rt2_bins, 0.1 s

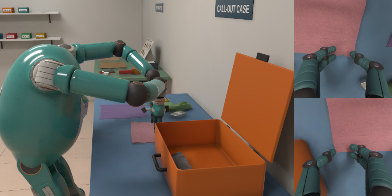R 486 -41 839, 0 -1 -100, 5 100 -1, 34, tips 0 -26 145, 12 25 147, -12 25 147. L 493 167 837, 1 0 -100, 3 100 0, 35, tips 0 26 145, 12 -25 146, -12 -25 146. Base. Camera 238 -1470 1419, 13 95 -27, 99 -14 -1

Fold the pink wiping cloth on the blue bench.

0 128 129 125 128 128 128 186 128 128 128 128 128 128 128 128 128 129 128 126 128 129 127 185 128 128 128 128 128 128 128 128 128 128 128 128
